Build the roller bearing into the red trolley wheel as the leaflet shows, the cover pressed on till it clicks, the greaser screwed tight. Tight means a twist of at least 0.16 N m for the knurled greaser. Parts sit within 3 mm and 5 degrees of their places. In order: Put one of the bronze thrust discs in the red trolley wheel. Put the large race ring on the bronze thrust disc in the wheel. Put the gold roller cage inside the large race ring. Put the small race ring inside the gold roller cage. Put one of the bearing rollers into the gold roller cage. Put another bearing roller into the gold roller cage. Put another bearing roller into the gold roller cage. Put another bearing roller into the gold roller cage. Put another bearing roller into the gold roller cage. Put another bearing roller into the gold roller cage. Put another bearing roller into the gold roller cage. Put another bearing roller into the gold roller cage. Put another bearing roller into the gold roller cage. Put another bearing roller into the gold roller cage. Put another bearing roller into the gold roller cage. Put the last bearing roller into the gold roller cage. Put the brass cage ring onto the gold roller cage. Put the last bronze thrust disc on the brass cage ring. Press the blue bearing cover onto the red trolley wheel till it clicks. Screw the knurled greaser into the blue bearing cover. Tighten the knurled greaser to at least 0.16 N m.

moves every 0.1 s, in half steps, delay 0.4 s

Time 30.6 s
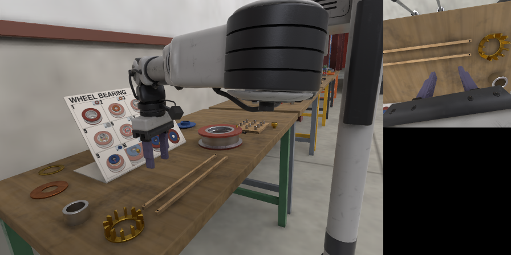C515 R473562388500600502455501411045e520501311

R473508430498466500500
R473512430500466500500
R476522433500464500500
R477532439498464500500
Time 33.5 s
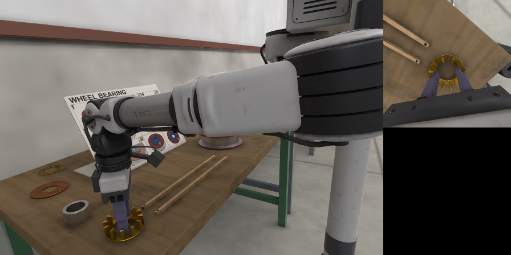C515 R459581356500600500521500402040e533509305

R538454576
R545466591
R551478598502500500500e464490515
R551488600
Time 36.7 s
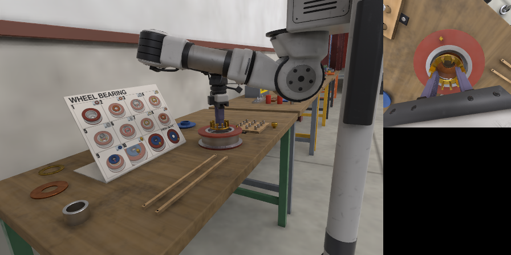C515 R526564486500600500518500402040e476489412

R500510498
R500510498
R499510496498500498500
R499510496
R500510498
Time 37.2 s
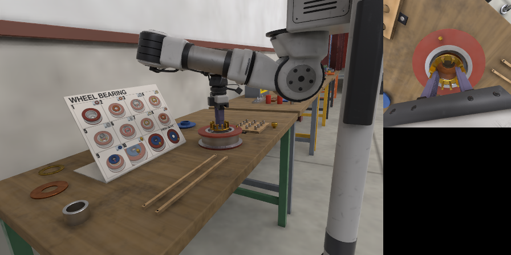C515 R526565485500600500518500402040e475489412

R502510498
R502510500
R500510500
R500510500
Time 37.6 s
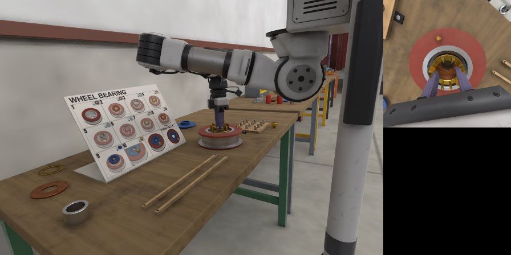C515 R525567485500600499518499402040e475491412

R500510500
R500510500
R500510500
R500510500
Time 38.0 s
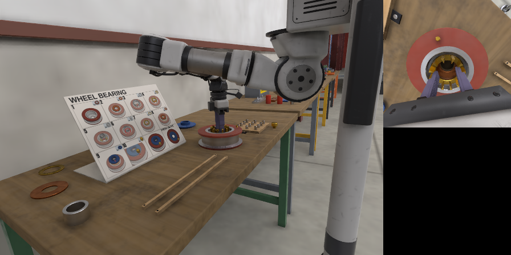C515 R526570485500600499518499402040e475492412

R500510500
R500510500
R500510500
R500510500
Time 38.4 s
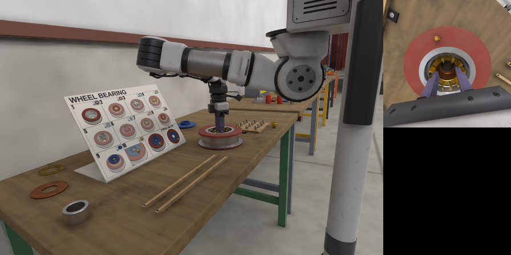C515 R526572485500600499518499402040e475493413

R500510500
R500510500
R500508498
R500506498
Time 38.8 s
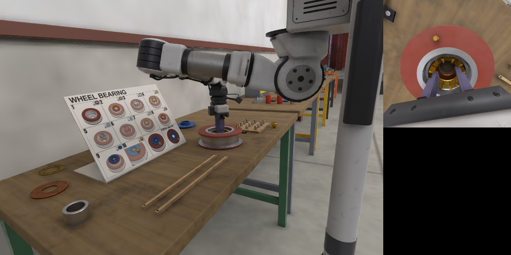C515 R526575485500600499518499402040e475494413

R500504498
hold
hold
R500504500500500500490
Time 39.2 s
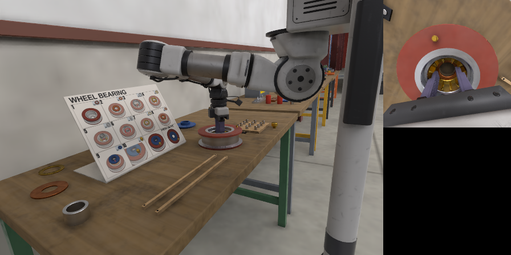C515 R526577485500600499518499402040e475495414

R500504500500500500490
R500504500500500500490
hold
hold
hold
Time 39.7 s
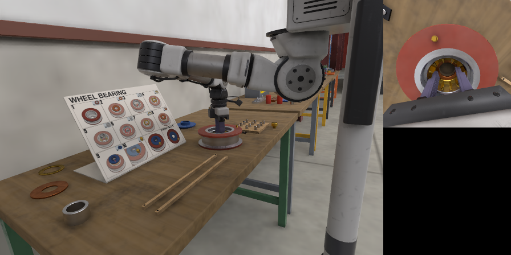C515 R526577485500600499518499402040e475495414

R500494500
R500482500
R500468498500500500497
R500456498500500500497
R494450493500500500478
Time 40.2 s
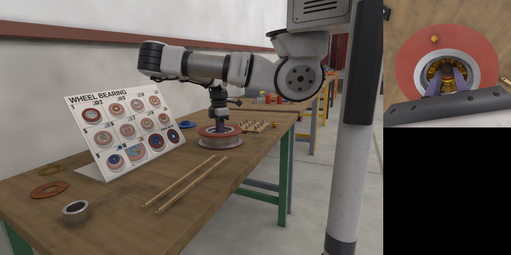C515 R526578485500600499518499402030e475496414

R476456472
R457468448
R442480428
R432490418
